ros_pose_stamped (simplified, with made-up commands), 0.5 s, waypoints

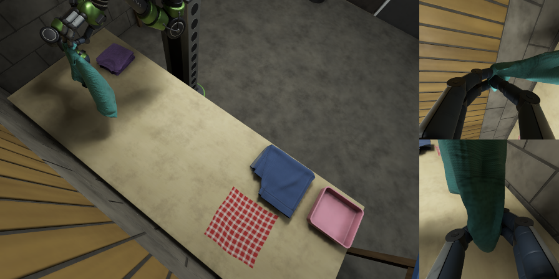R 550 -13 220, 43 75 -50, 90 -38 21, 0, tips 0 -3 146, 12 5 147, -12 5 147. L 552 138 571, 97 3 -26, -26 -8 -96, 0, tips 0 10 144, 12 -2 146, -12 -2 147. Base. Camera 725 783 1113, -33 -15 -93, -60 79 8
right_pose: {position: {x: 0.5500, y: -0.0132, z: 0.2195}, orientation: {x: -0.692, y: -0.520, z: -0.461, w: 0.196}}
right_gripper: {position: 0.0000}
right_thumb: {thumb_x: 0.0000, thumb_y: -0.0028, thumb_z: 0.1456}
right_index: {index_x: 0.0115, index_y: 0.0050, index_z: 0.1466}
right_middle: {middle_x: -0.0115, middle_y: 0.0048, middle_z: 0.1470}
left_pose: {position: {x: 0.5520, y: 0.1376, z: 0.5707}, orientation: {x: -0.590, y: 0.530, z: -0.438, w: 0.422}}
left_gripper: {position: 0.0000}
left_thumb: {thumb_x: 0.0000, thumb_y: 0.0096, thumb_z: 0.1443}
left_index: {index_x: 0.0115, index_y: -0.0017, index_z: 0.1460}
left_middle: {middle_x: -0.0115, middle_y: -0.0019, middle_z: 0.1467}
base: {forward: 0.0000, left: 0.0000, turn_left: 0.000}

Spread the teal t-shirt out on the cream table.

right_pose: {position: {x: 0.5625, y: -0.0976, z: 0.2547}, orientation: {x: -0.696, y: -0.563, z: -0.442, w: 0.059}}
right_gripper: {position: 0.0003}
right_thumb: {thumb_x: 0.0000, thumb_y: 0.0220, thumb_z: 0.1298}
right_index: {index_x: 0.0115, index_y: -0.0145, index_z: 0.1363}
right_middle: {middle_x: -0.0115, middle_y: -0.0156, middle_z: 0.1358}
left_pose: {position: {x: 0.5654, y: 0.1511, z: 0.5457}, orientation: {x: -0.596, y: 0.553, z: -0.419, w: 0.404}}
left_thumb: {thumb_x: 0.0000, thumb_y: -0.0126, thumb_z: 0.1321}
left_index: {index_x: 0.0115, index_y: 0.0156, index_z: 0.1363}
left_middle: {middle_x: -0.0115, middle_y: 0.0166, middle_z: 0.1362}
base: {forward: 0.0000, left: -0.0001, turn_left: 0.000}
